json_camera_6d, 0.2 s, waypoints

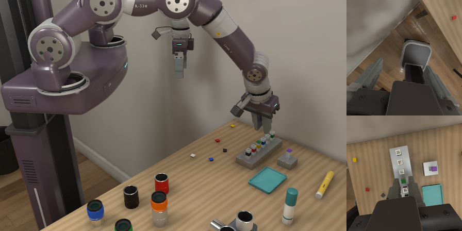R 273 34 1002, 26 71 65, 72 31 -63, 21. L 29 -167 1206, 2 88 47, -13 47 -87, 94. Camera 615, -2 -88 -47
{"right": {"position": [0.273, 0.034, 1.002], "rotation": [0.649, -0.627, 0.431, 0.716, 0.310, -0.626], "gripper": 0.021}, "left": {"position": [0.029, -0.167, 1.206], "rotation": [0.991, 0.046, -0.127, -0.134, 0.467, -0.874], "gripper": 0.094}}

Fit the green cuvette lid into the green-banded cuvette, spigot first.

{"right": {"position": [0.273, 0.045, 1.007], "rotation": [0.649, -0.627, 0.431, 0.716, 0.310, -0.626], "gripper": 0.021}, "left": {"position": [0.029, -0.157, 1.212], "rotation": [0.991, 0.045, -0.128, -0.134, 0.468, -0.874], "gripper": 0.094}}
